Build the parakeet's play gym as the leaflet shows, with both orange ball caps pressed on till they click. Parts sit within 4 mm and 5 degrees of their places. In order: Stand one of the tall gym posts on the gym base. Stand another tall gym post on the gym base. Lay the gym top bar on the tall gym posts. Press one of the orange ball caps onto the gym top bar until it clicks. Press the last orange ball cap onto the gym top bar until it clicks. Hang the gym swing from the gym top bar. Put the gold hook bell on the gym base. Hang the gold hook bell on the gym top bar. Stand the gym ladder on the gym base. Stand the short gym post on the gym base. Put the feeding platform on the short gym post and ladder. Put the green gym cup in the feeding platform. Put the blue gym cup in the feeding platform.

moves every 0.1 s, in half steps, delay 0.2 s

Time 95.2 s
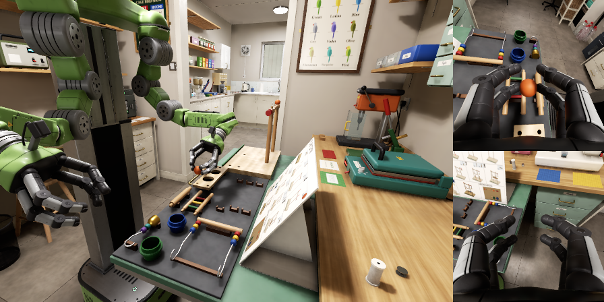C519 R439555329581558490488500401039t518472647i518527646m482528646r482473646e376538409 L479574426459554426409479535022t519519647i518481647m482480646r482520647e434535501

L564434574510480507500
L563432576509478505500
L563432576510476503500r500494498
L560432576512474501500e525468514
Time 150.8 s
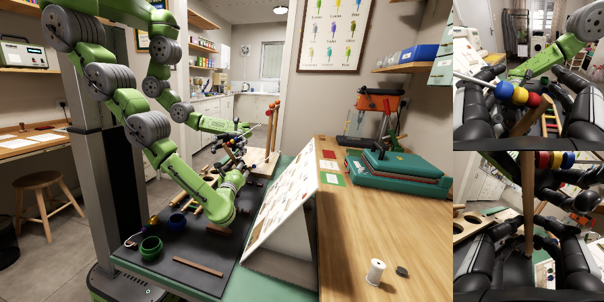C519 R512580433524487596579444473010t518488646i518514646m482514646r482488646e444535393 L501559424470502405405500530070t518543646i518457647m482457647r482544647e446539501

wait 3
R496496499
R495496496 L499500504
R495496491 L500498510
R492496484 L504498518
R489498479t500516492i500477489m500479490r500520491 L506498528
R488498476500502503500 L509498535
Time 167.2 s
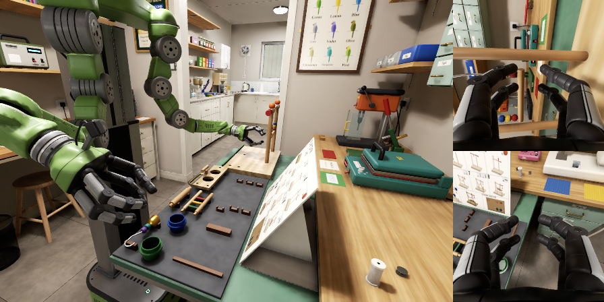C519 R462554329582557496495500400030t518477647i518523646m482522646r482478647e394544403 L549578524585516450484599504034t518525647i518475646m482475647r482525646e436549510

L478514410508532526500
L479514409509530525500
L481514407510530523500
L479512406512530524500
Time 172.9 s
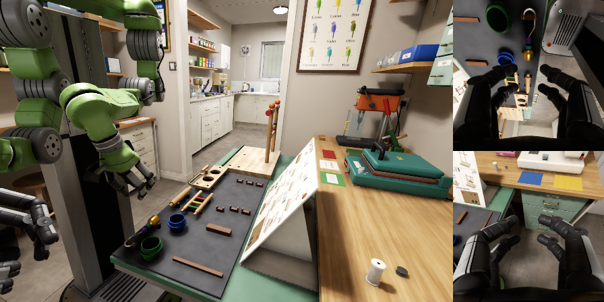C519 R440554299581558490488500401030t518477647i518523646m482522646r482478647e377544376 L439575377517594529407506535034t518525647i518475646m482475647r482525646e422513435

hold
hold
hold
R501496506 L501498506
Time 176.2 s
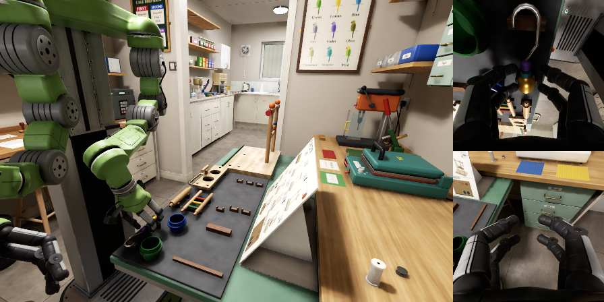C519 R439570298581557490488500401030t518477647i518523646m482522646r482478647e377559375 L442606381518594529407507535034t518525647i518475646m482475647r482525646e423537438

Lt500483495i500512496
Lt500484494i500512495
Lt500484494
Lt500483493i500513495
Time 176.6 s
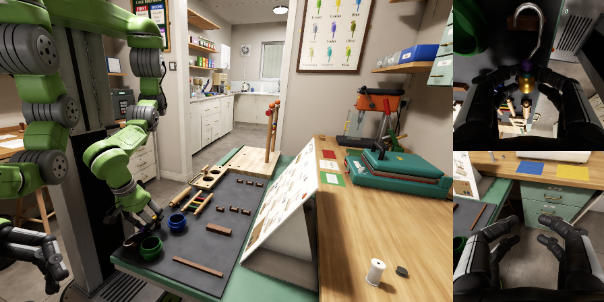C519 R439570298581557490488500401030t518477647i518523646m482522646r482478647e377559375 L441606381518594529407507535009t518508645i518482645m482475647r482525646e423537438

Lt500483492
hold
Lt500486493i500517494
L500500503
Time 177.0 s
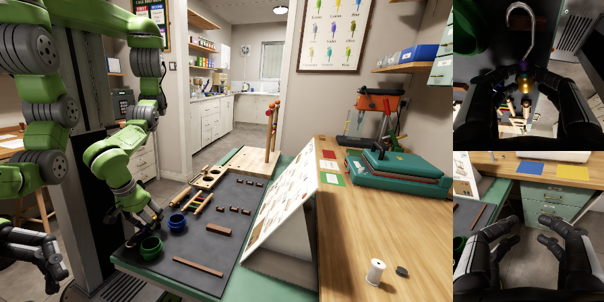C519 R439570298581557490488500401030t518477647i518523646m482522646r482478647e377559375 L441606381518594529407507535009t519504645i518479645m482474647r482525646e423537438

hold
hold
hold
L499494502
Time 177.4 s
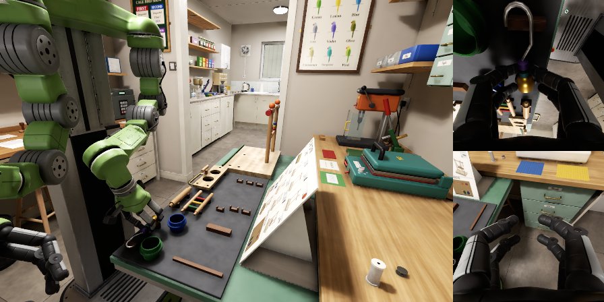C519 R439570298581557490488500401030t518477647i518523646m482522646r482478647e377559375 L441606381518594529407507535009t519504645i518479645m482474647r482525646e423537439

L498486499
L498470493
L502456491496500502500
L520448497489498504500
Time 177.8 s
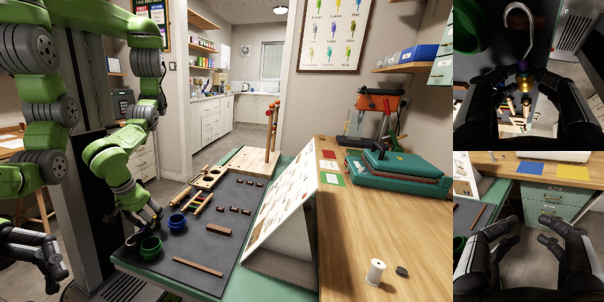C519 R439570298581557490488500401030t518477647i518523646m482522646r482478647e377559375 L441603380518594529407507535009t519504645i518479645m482474647r482525646e423535438

L544448508482498507500
Re500498500 L570454521474496508500e520510553
Re500496500 L589462528467496510500e522528563
Re500496500 L598468533464496510500e521536561
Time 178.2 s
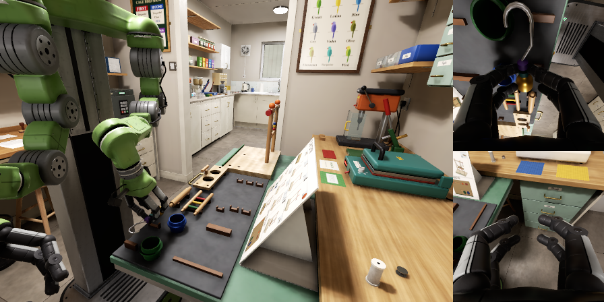C519 R439570297581557491488500401030t518477647i518523646m482522646r482478647e377559375 L452592381512598515406507532009t519504645i518479645m482474647r482525646e426534445

L598472530463496509500
L595478530464496508500
L592482531464496508500
L588488533462496506500
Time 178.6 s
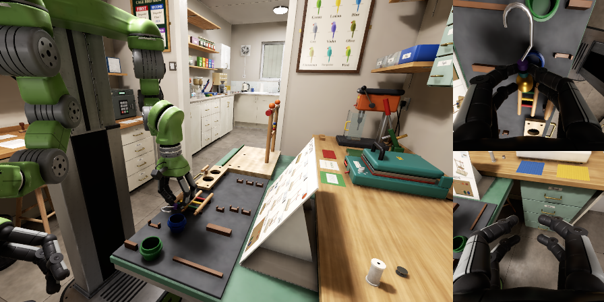C519 R439570298581557491488500401030t518477647i518523646m482522646r482478647e377559375 L470588385505600492404507528009t519504645i518479645m482474647r482525646e430540457

L584492535461496505500
L579496535461496505500
L574500539461494505500
L570504541462494504500
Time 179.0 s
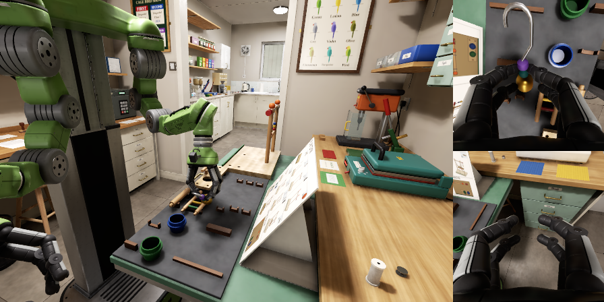C519 R439570298581557491488500401030t518477647i518523646m482522646r482478647e377559376 L487586391500594465403509524009t519504645i518479646m482474647r482525646e432544464

L564510544462494504500
L560512546462494504500
L555516550462494506500
L549518555461494505500
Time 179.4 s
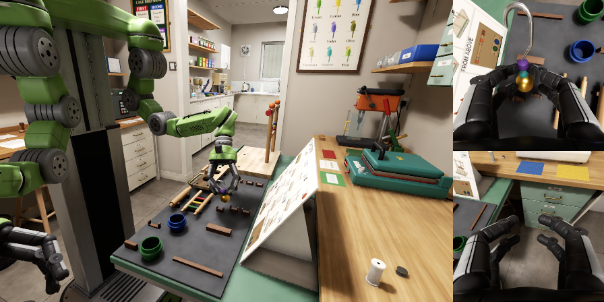C519 R439570298581557490488500401030t518477647i518523646m482522646r482478647e377559376 L501587399499580441402511517009t519504645i518479646m482474647r482525646e433548469

L545520560462492504500
L541522564462492504500
L537524566464492505500
L532524567465490506500
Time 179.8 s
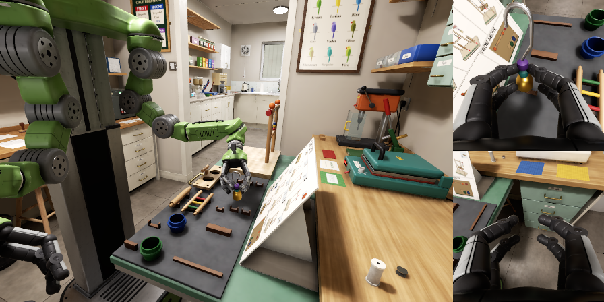C519 R439570298581557490488500401030t518477647i518523646m482522646r482478647e377559376 L511591410499561421401511509009t519504645i518479646m482474647r482525646e436551473

L527520564468490506500
L521516549475492503500
L513510533483496502500
L505504516
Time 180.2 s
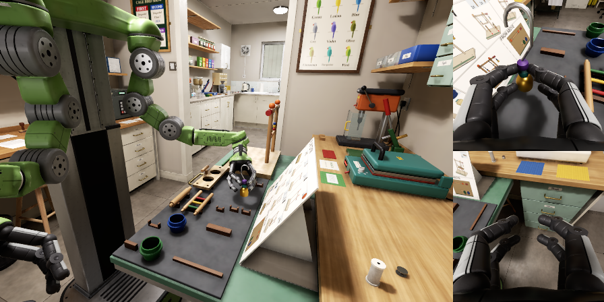C519 R439570298581557490488500401030t518477647i518523646m482522646r482478647e377559376 L518595423503540408400508501009t519504645i518479646m482474647r482525646e441554476

hold
hold
hold
hold
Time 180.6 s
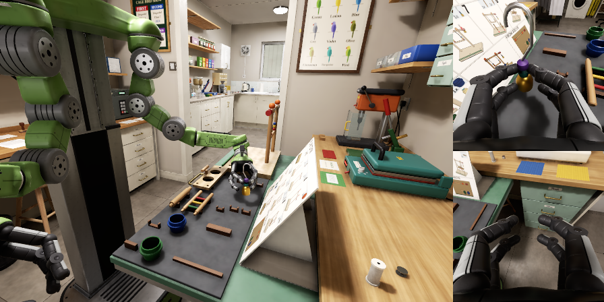C519 R439570298581557490488500401030t518477647i518523646m482522646r482478647e377559376 L519595424503538408400507500009t519504645i518479646m482474647r482525646e442554477

hold
B499502500
B497509500
B493520500
B489532501
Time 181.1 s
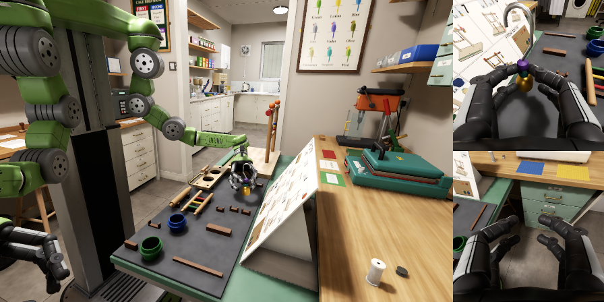C519 R439570298581557491488501401030t518477647i518523646m482522646r482478647e377559377 L519595425503539408400507500009t519504645i518479646m482474647r482525646e442554478

B485541501
B483550501
B480556501
B478562501
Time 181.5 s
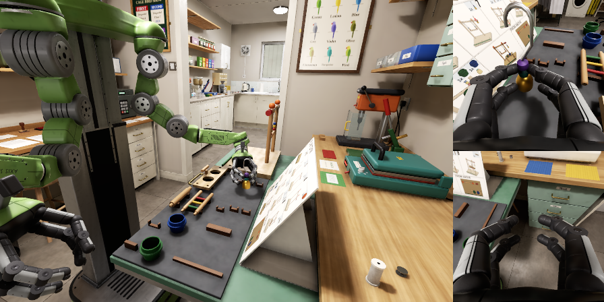C519 R442570316581557491488500401030t518477647i518523646m482522646r482478647e379559394 L521595443503539408400507500009t519504645i518479646m482474647r482525646e444554495

B477564501
B477566501
B477565502
B478563502
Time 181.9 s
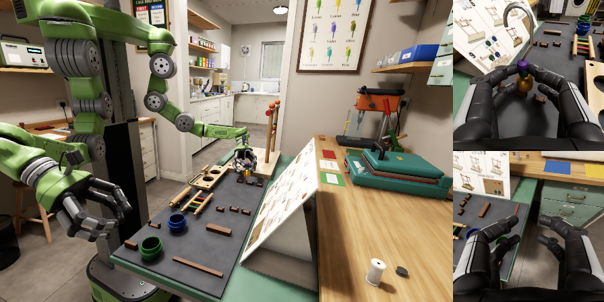C519 R446570344581557491489500401030t518477647i518523646m482522646r482478647e383559421 L524595471503539408400507500009t519504645i518479646m482474647r482525646e447554523

B480558501
B482552501
B484544501
B487535501
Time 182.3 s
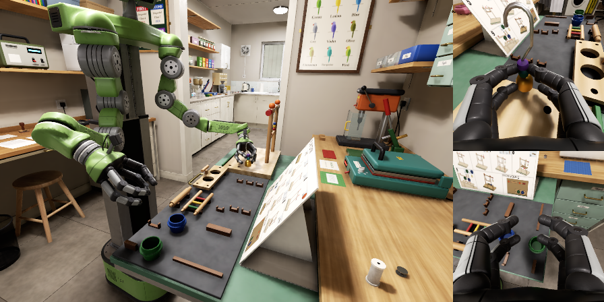C519 R450569373581557491489500401030t518477647i518523646m482522646r482478647e386559447 L528595500503538408400507499009t519504645i518479646m482474647r482525646e451554549

B491525500
B495514500
hold
hold
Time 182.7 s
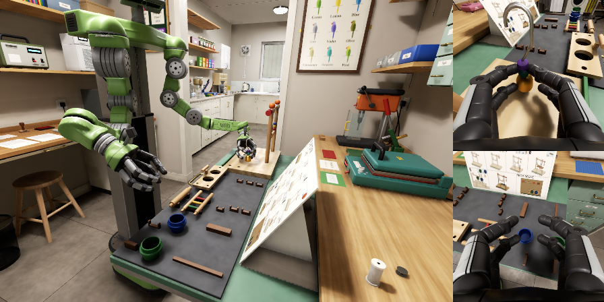C519 R451569383581557491489500401030t518477647i518523646m482522646r482478647e388559459 L529595510504538408400507499009t519504645i518479646m482474647r482525646e452554561

hold
hold
hold
hold
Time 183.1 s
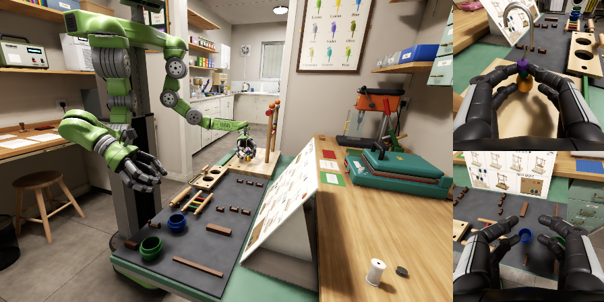C519 R451570381581557491489500401030t518477647i518523646m482522646r482478647e388559459 L529595509504539408400507499009t519504645i518479646m482474647r482525646e452554561

hold
hold
hold
L498500499
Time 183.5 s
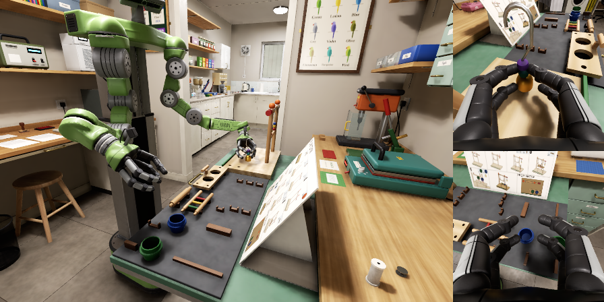C519 R451570382581557491489500401030t518477647i518523646m482522646r482478647e388559459 L529595509504539408400507499009t519504645i518479646m482474647r482525646e452554561

L497504500
L497508500500500503500
L498512499
L500512497500500503500
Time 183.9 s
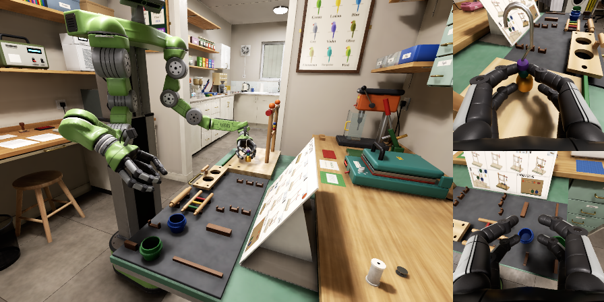C519 R451570382581557491489500401030t518477647i518523646m482522646r482478647e388559459 L529596509503539408400506499009t519504645i518479646m482474647r482525646e452554561

L498510499502500501500
L498508499502500501500
L498510499502500501500
L497510500
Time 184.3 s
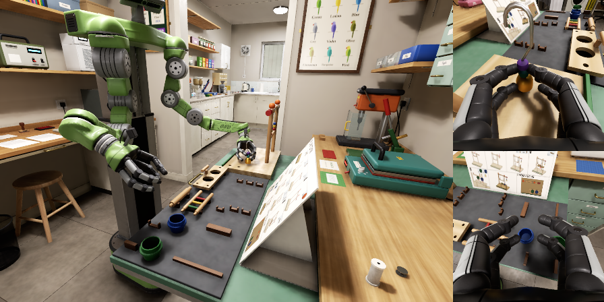C519 R451570382581557491489500401030t518477647i518523646m482522646r482478647e388559459 L529599508503539408400505499009t519504645i518479646m482474647r482525646e453554561

L497510500
L499510502
hold
hold
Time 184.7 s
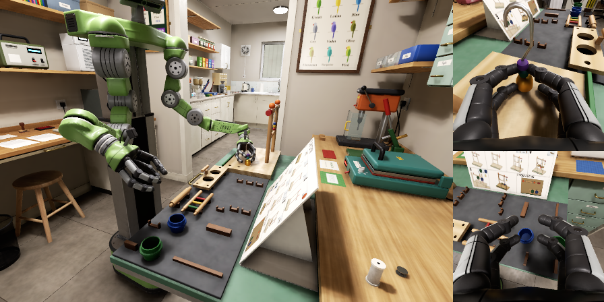C519 R451570382581557491489500401030t518477647i518523646m482522646r482478647e388559459 L529601508502540408400504499009t519504645i518479646m482474647r482525646e453555561

hold
Lt500492496i500511497m500501500
Lt500499500i500502500m500501500
Lt500501500i500499500m500499500r500501500
Lt500501500i500499500m500498500r500502500
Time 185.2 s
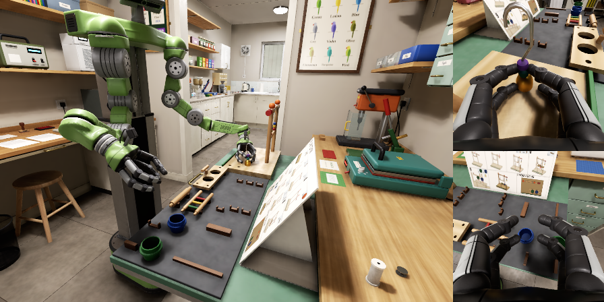C519 R451570382581557491489500401030t518477647i518523646m482522646r482478647e388559459 L529601508502540408400504499009t519504645i518479646m482474647r482525646e453555561

Lt500502500i500498500m500497500r500503500
Lt500502500i500498500m500497500r500504500
Lt500512500i500492500m500493500r500507500
Lt500522501i500488500m500490500r500511500
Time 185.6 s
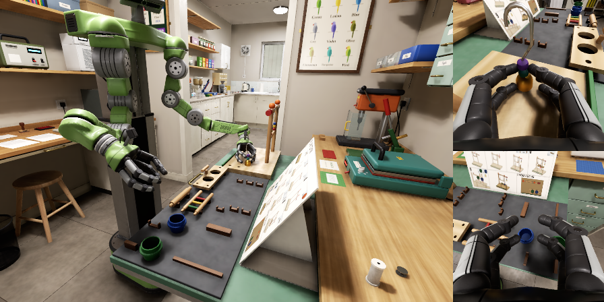C519 R451570382581557491489500401030t518477647i518523646m482522646r482478647e388559459 L529601508502540408400504499014t519506645i518476646m482472647r482527646e453555561

Li500491500m500493499r500508500
Lt500512500i500496500m500497499r500504500
Lt500505500i500501500m500502499r500499500
Li500503500m500503500r500497500
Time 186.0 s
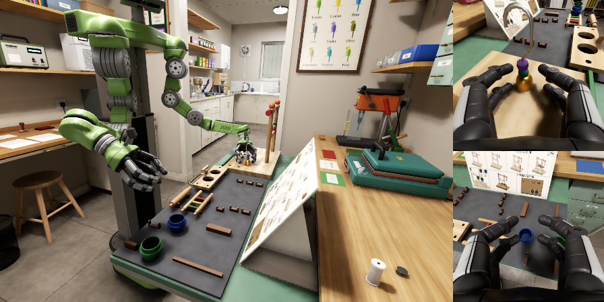C519 R451570382581557491489500401030t518477647i518523646m482522646r482478647e388559459 L529601508502540408400504499046t519528646i518466646m482463646r482536646e453555561

Li500504500m500504500r500496500
Lm500505500r500495500
hold
hold
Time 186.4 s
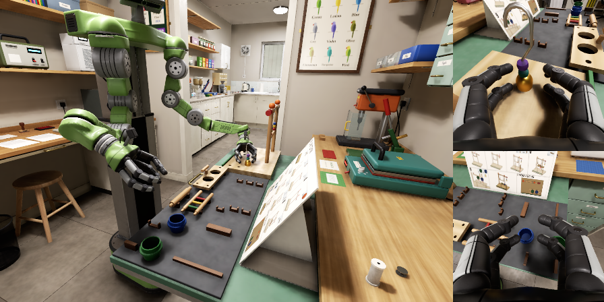C519 R451570382581557491489500401030t518477647i518523646m482522646r482478647e388559459 L529601508502540408400504499045t519530646i518469646m482467646r482533647e453555561

hold
hold
R509500515500496503500t500497500i500503500m500504500r500496500 L499496504t500505500i500495500m500495500r500504500
R521504529502490507500 L499494512t500511500i500489500m500490500r500510500
R541508552503484512500t500497500m500503500r500497500 L497490523t500515500i500485500m500486500r500514500
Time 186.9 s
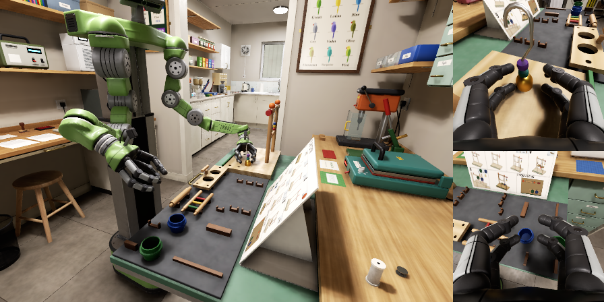C519 R451570382581558491489500401030t518477647i518523646m482523646r482478647e388559459 L529601508502540408400504499044t519530646i518470646m482470646r482531647e453555561

R556510568502478517500 L496484535m500489500
R565512583501474518500 L498472549r500507500
R567514590504474518500 L498462562
R567516594503478515500 L498452569
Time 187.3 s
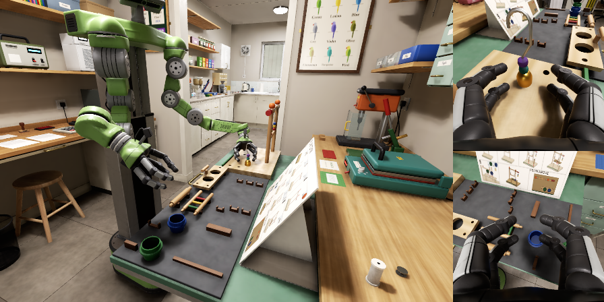C519 R461572394576565502502501400036t518474647i518526646m482526646r482474647e390558460 L528599514503540408400504499073t519545646i518456646m482456646r482544647e453554562

R565514596502480514500 L497446573
R563516596501482511500 L496444570
R559516598502484507500 L497446563
R556516598500488503500e498510519 L497460546
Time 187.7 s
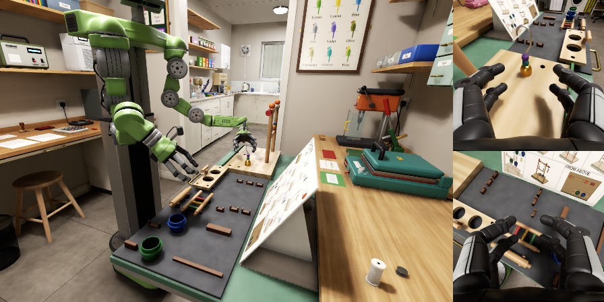C519 R475576413566574514517504402036t518474647i518526646m482526646r482474647e392557463 L528589528503540408400505499075t519546646i518455646m482455646r482545647e453550566

R554516600500490500500e495512519 L497472530
R553518601501492498500e494514518 L499486514e505492504
R550516602501494496500
R549516603500496493500
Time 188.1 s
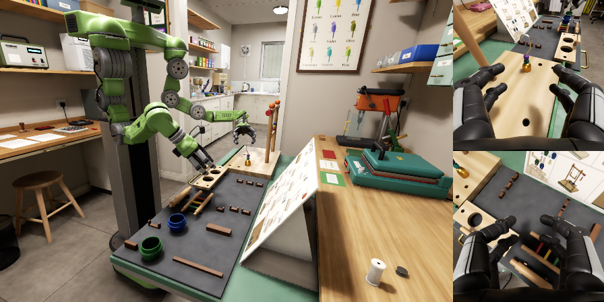C519 R487579434563575520525504403036t518474647i518526646m482526646r482474647e391559467 L528581537503540408400505499075t519546646i518455646m482455646r482545647e454547568

R546518604502498491500
R544518604501500488500 L497498500
R542518606501500486500
R541518607502502484500
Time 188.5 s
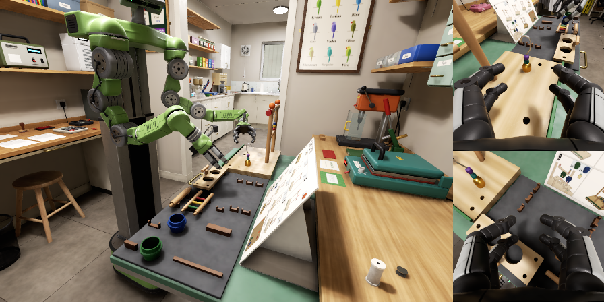C519 R498583455565573521527504404036t518474647i518526646m482526646r482474647e388561470 L528581537502540408400504499075t519546646i518455646m482455646r482545647e455547568

R541518607503502482500
R542518606505502481500
R541520604505502481500
R536518601503502480500
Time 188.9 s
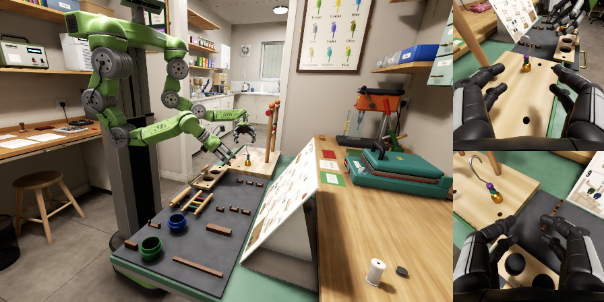C519 R507587478572566521527501404036t518474647i518526646m482526646r482474647e387563470 L528581537502540408400504499075t519546646i518455646m482455646r482545647e455547568

R534516594505502481500
R525512572504502485500
R516508548503502490500
R507504523
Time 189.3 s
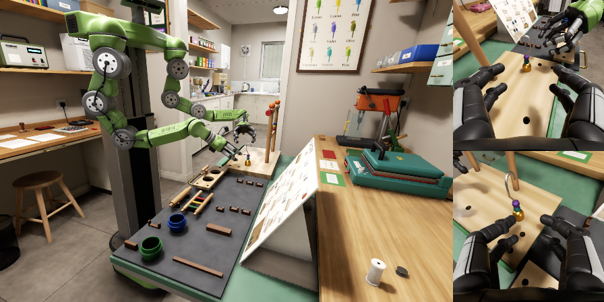C519 R515591498580556521525500403036t518474647i518526646m482526646r482474647e390565471 L528581537502540408400504499075t519546646i518455646m482455646r482545647e455547568

hold
hold
hold
hold
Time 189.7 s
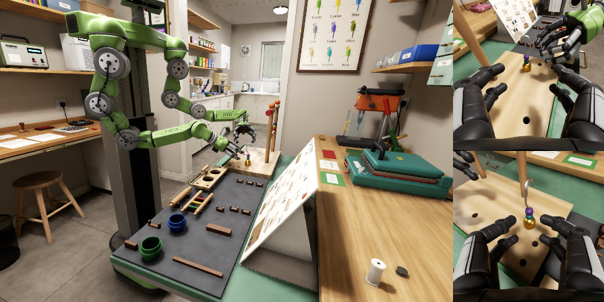C519 R517591503582553521524500403036t518474647i518526646m482526646r482474647e391565472 L528581537502540408400504499075t519546646i518455646m482455646r482545647e455547568

hold
R498500496 L497498498
hold
hold
hold
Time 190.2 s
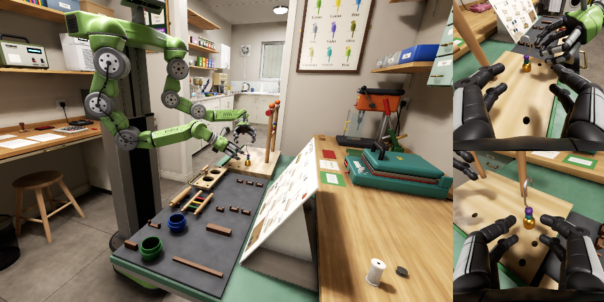C519 R517592502582553521525500403036t518474647i518526646m482526646r482474647e391565472 L528581537502540408400504499075t519546646i518455646m482455646r482545647e455547568

R504502501e504488501 Le504490501
R510506503
R518510506500502497500
R522516507500504497500
R527514508
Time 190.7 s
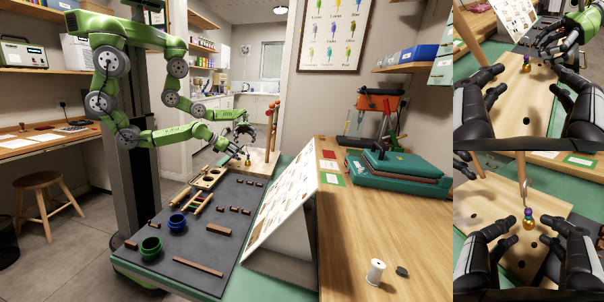C519 R520593503582553520524500403036t518474647i518526646m482526646r482474647e393564472 L528581537502540408400504499075t519546646i518455646m482455646r482545647e455545568

R524514505500502500500
R519512505
R518510503
R513508503
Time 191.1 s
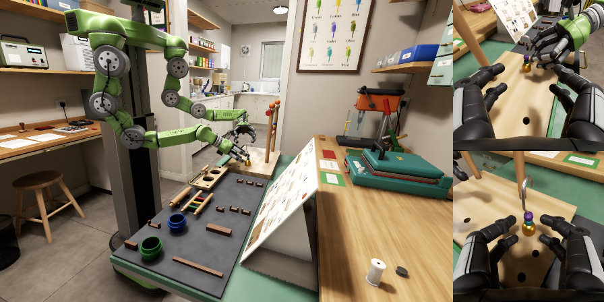C519 R525596504583553519522500403036t518474647i518526646m482526646r482474647e398564474 L528581537502540408400504499075t519546646i518455646m482455646r482545647e455545568

R507506500
hold
hold
hold
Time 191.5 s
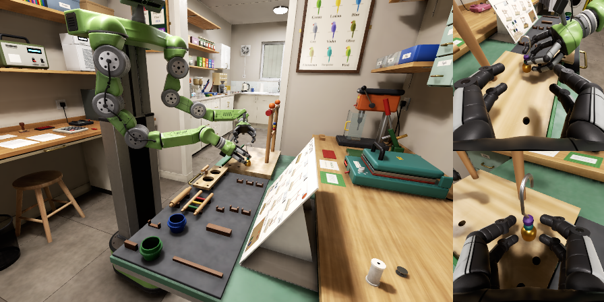C519 R527598505583553519522500403036t518474647i518526646m482526646r482474647e400564474 L528581537502540408400504499075t519546646i518455646m482455646r482545647e455545568

hold
Rt500503500i500498500m500498500r500503500
Rt500508500i500492500m500492500r500508500
Rt500512500i500488500m500488500r500512500
Rt500510500i500489500m500489500r500511500
Rt500504499i500495498m500495498r500506498
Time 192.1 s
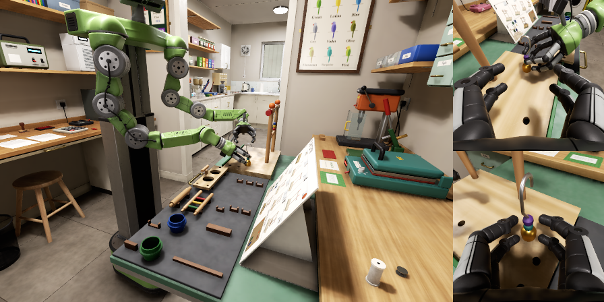C519 R527598505583553519522500403019t518483647i518518647m482518647r482482647e400564474 L528581537502540408400504499075t519546646i518455646m482455646r482545647e455545568

Rt500507497i500489496m500490496r500511496
Rt500511495i500484493m500486494r500515493
hold
Rt500512496m500492497r500508497
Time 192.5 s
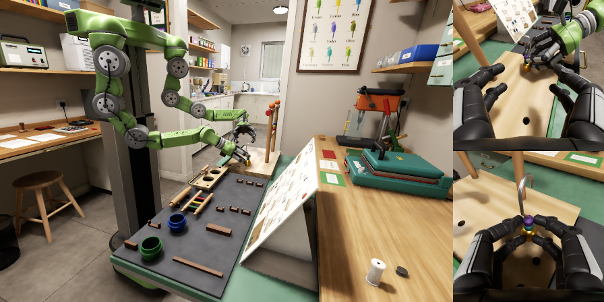C519 R527598505583553519522500403013t518486646i518514646m482508643r482493643e400564474 L528581537502540408400504499075t519546646i518455646m482455646r482545647e455545568

hold
hold
hold
R498492499
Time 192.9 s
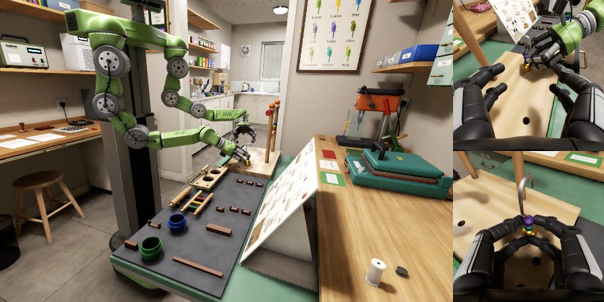C519 R527598505583553519522500403012t518486646i518514646m482507643r482495643e400564474 L528581537502540408400504499075t519546646i518455646m482455646r482545647e455545568

R498486499
R498470499500502500500
R500454500
R506432499502504501500
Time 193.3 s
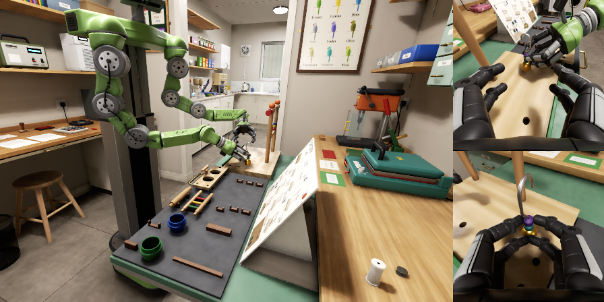C519 R527595505583553519522500402012t518486646i518514646m482507643r482495643e400563474 L528581537502540408400504499075t519546646i518455646m482455646r482545647e455545568

R512414497503508500500
R516402495503514500500
R519396495500518500500
R522392494500518500500
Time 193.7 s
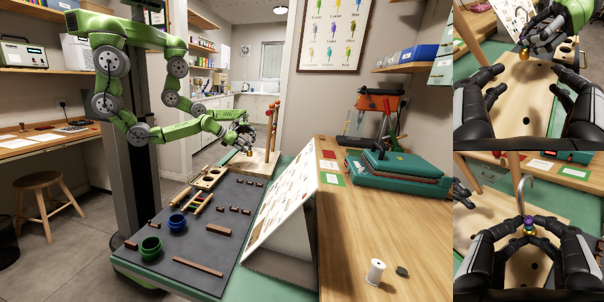C519 R530579504584553515516501401012t518486646i518514646m482507643r482495643e404560475 L528581537502540408400504499075t519546646i518455646m482455646r482545647e455545568

R522394494500520500500
R520400493497520500500
R519408495497518500500
R514430495497512500500
